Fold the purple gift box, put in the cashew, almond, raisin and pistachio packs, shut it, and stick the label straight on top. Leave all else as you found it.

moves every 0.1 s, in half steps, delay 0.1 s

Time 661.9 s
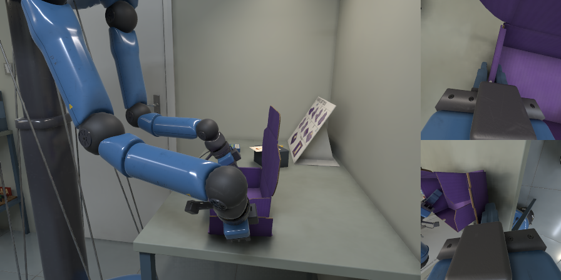C514 R517594404520578559504560420000e438534409 L528598489553584508498510401019e430542528

R503446531
R504452539
R503460547500500500518
R502472548496502499500
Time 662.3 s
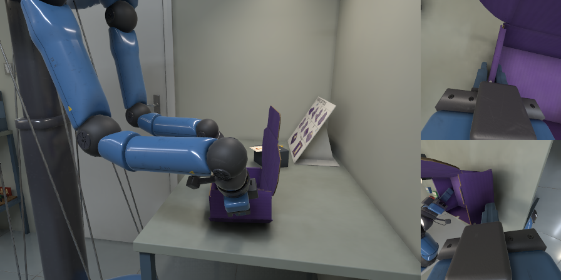C514 R518583412520578559504560420000e435536412 L528598489553584508498511401019e430542528

R501484547490502497540
R503496544484502497500
R506506541480504496540
R509516536474506497540
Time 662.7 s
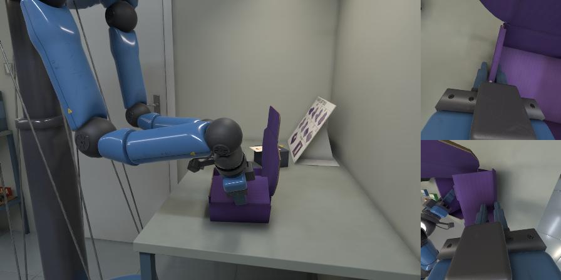C514 R518580422523583551503552414025e431539418 L528598489553584508498510401019e430542528

R510520529470508496528
R511522524468508492500
R512526520468508489494
R511528514469510488500
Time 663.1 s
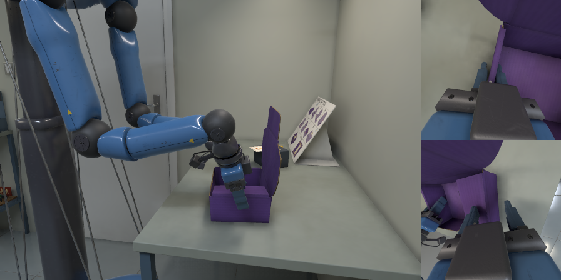C514 R520584428529591530500531405060e426540424 L528598489553584508498511401019e430542528

R509528508469510485482
R509526502467512483500
R509532492466514485484
R512544489469514485500
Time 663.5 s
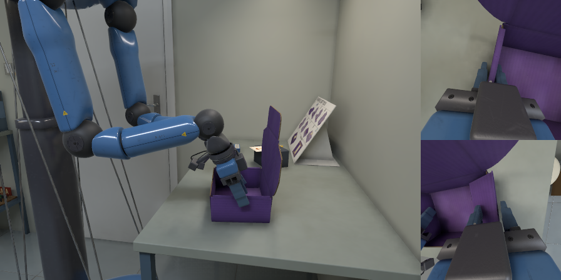C514 R522585431542591507494510401037e419542428 L528597489554584508498510401019e431542528

R514552480469516485483
R515560479472514487500
R515552484480510489495
R510536490488506493500
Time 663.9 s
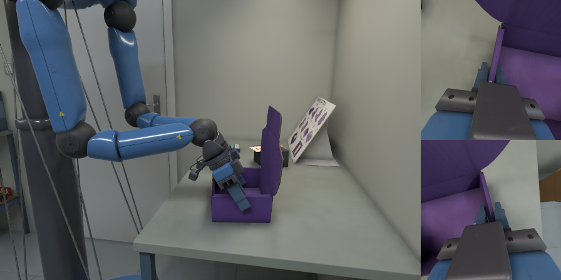C514 R524591429552584485485492401020e415543430 L528597489554584508498510401018e430542528

R507528495
R504524495
R504524495497504503500
hold
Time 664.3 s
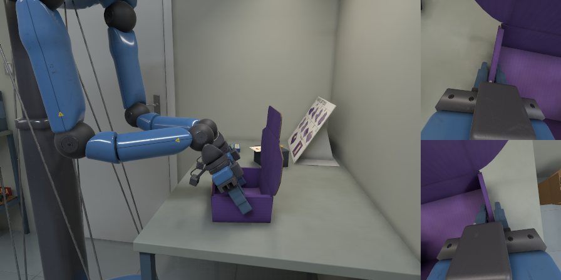C514 R524592428554582483485490402020e414543430 L528597489554584508498511401018e430542528

R503520497
hold
hold
hold
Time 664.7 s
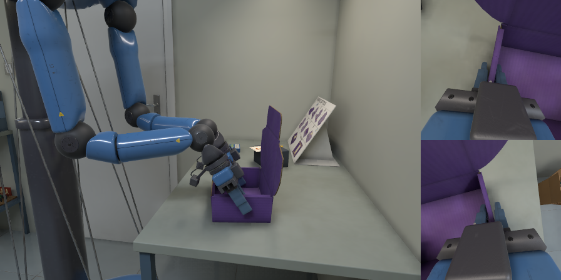C514 R524592428554582483484489402019e414543430 L528597489554584508498511401018e430542528

hold
R503532497
R501544498
R496550499
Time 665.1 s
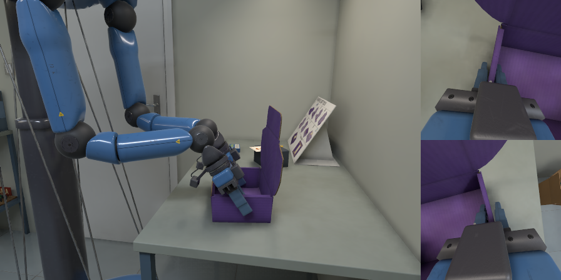C514 R525593428555582483485489402020e414543430 L528597489554584508498511401018e430542528

R493554499
R490550500
R490546500496508505510
R493544499494508501504
